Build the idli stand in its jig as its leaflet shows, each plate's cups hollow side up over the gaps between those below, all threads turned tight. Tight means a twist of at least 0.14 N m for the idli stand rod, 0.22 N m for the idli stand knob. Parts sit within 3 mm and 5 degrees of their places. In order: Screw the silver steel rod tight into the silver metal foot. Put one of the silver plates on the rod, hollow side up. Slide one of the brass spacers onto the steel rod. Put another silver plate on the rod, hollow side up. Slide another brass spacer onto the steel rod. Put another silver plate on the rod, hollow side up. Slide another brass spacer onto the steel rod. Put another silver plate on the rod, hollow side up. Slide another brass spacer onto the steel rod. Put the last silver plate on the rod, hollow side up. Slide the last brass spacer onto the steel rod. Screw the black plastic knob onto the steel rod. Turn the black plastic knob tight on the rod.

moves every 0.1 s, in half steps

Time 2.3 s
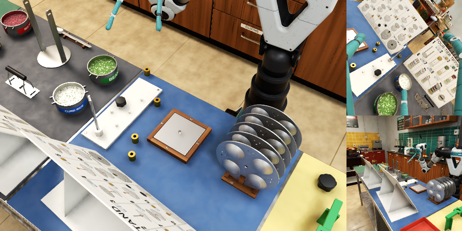C552 R467651452474538411404480519175t500404700i583548700m417548700e494707546

R504498500
hold
R504498498500498500500
R504496492500496500500
R505496486498494498500e493506484
R505496480498492496500e487508475
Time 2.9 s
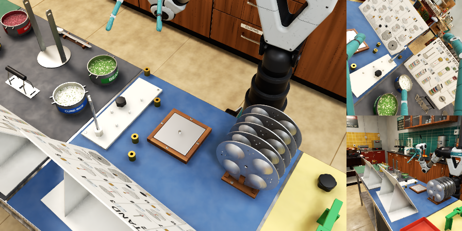C552 R468651451476538411404480518175t500404700i583548700m417548700e493707546

R505496472498488496500e484508467
R506494466498486494500e480506463
R508492458496482494500e476506457
R512492453498480494500e470506451
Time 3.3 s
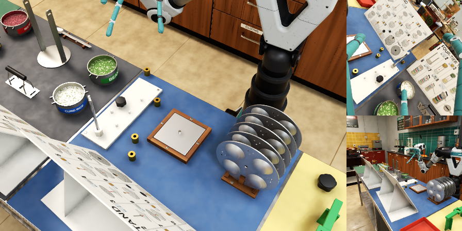C552 R469651446484537409402484511175t500404700i583548700m417548700e489707540

R515492447498476494500e467504444
R517492441498474494500e465500438
R519490435500472494500e459496432
R523488429502470494500e455490428
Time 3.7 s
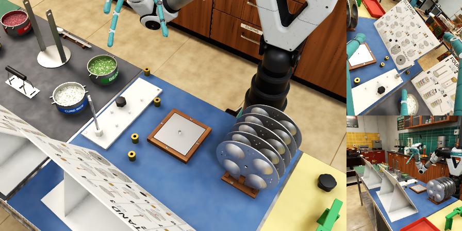C552 R472650436499537407401488496175t500404700i583548700m417548700e483707530

R528488423504468494500e454484424
R532488421506466496500e452480422
R536488418508466498500e452474418
R538488416510464500500e450468418
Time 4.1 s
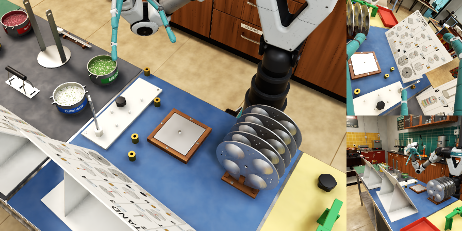C552 R477649423517540410403491477175t500404700i583548700m417548700e474703517

R542488416512464503500e450460418
R544490418514466505500e452452420
R546492418518466507500e454446420
R546494420520468509500e456438424
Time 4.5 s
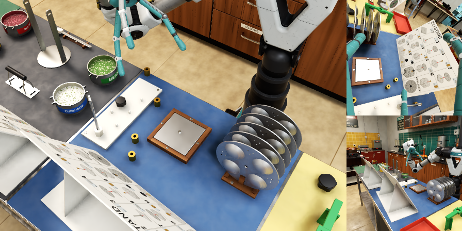C552 R484648412532546417409492460175t500404700i583548700m417548700e465695503

R544498424521470511500e455432428
R541502430525472513500e457426434
R535508436527474515500e461420440
R529510439529478517500e465416446
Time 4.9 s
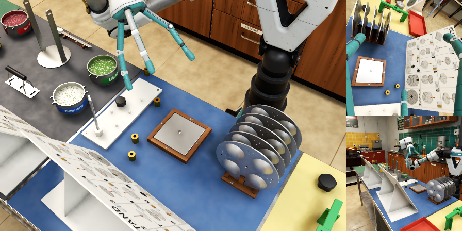C552 R492650399543561433419493442175t500404700i583548700m417548700e458682491

R523514445529482519500e466412456
R512518453531486520500e470410461
R500520460531490522500e473408469
R490520467531494522500e477408475
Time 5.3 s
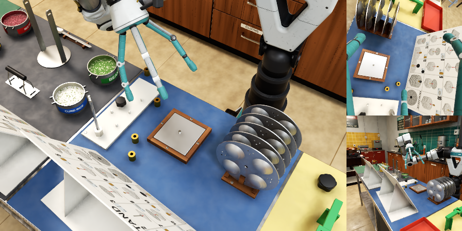C552 R494654391541576450426496433175t500404700i583548700m417548700e453667482

R477520473531498524500e479406483
R467520480531502524500e483406489
R457518488531504524500e484406499
R448516496529508521500e488412503
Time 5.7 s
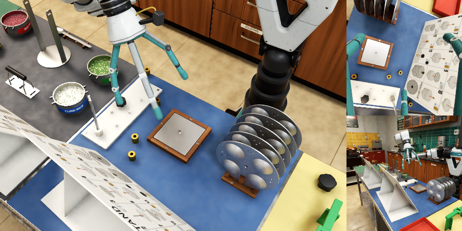C552 R488658388531588465427499432175t500404700i583548700m417548700e450651479

R440514503529510521500e492416506
R434510507527512519500e494422510
R429506513525514519500e495424514
R427502519523516519500e497430518
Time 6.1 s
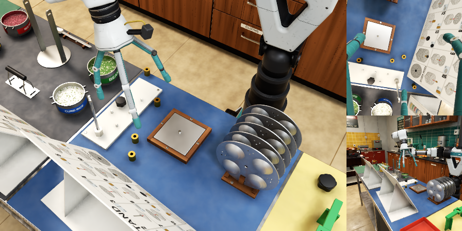C552 R478661389521595477423501436175t500404700i583548700m417548700e448638480

R425498524521518517500e499434520
R427494527519518515500e501438518
R431494529517518513500e501446520
R434492531515516513500e501454518
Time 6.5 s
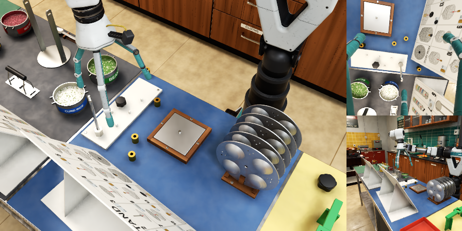C552 R465662394510599488417502444175t500404700i583548700m417548700e449627482

R438490533515516513500e503456522
R444488531514514511500e501462518
R451488530512514509500e503468518
R459492526510512506500e503474516
